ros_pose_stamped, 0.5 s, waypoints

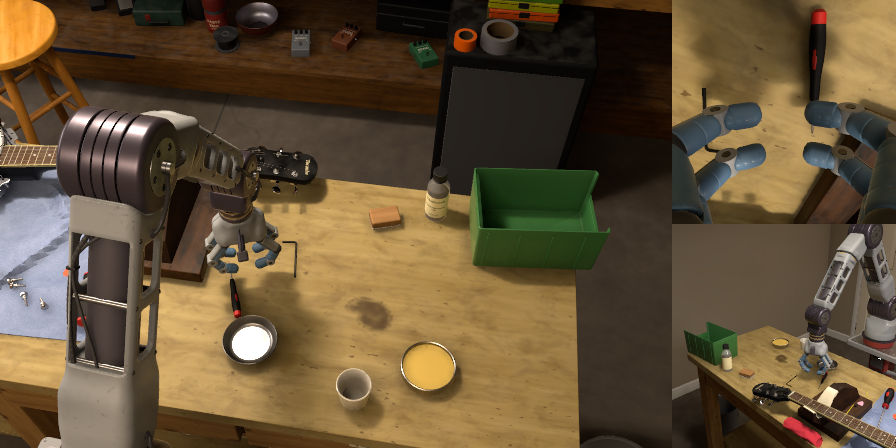R 742 -11 57, 0 1 -100, -41 91 1, 30, tips 18 -23 131, 18 23 131, -18 23 131, -18 -23 131. Base. Camera 4 -371 1194, 60 15 -79, 21 -98 -2
pose: {position: {x: 0.7422, y: -0.0112, z: 0.0568}, orientation: {x: 0.209, y: -0.978, z: -0.003, w: 0.002}}
gripper: {position: 0.0298}
thumb: {thumb_x: 0.0184, thumb_y: -0.0230, thumb_z: 0.1306}
index: {index_x: 0.0184, index_y: 0.0227, index_z: 0.1310}
middle: {middle_x: -0.0184, middle_y: 0.0226, middle_z: 0.1310}
ring: {ring_x: -0.0184, ring_y: -0.0228, ring_z: 0.1307}
base: {forward: 0.0000, left: 0.0000, turn_left: 0.000}

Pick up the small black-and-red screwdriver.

pose: {position: {x: 0.6853, y: -0.0021, z: 0.0454}, orientation: {x: 0.209, y: -0.978, z: -0.004, w: 0.003}}
gripper: {position: 0.0295}
thumb: {thumb_x: 0.0184, thumb_y: -0.0226, thumb_z: 0.1306}
index: {index_x: 0.0184, index_y: 0.0227, index_z: 0.1309}
middle: {middle_x: -0.0184, middle_y: 0.0219, middle_z: 0.1309}
base: {forward: 0.0000, left: 0.0002, turn_left: 0.000}
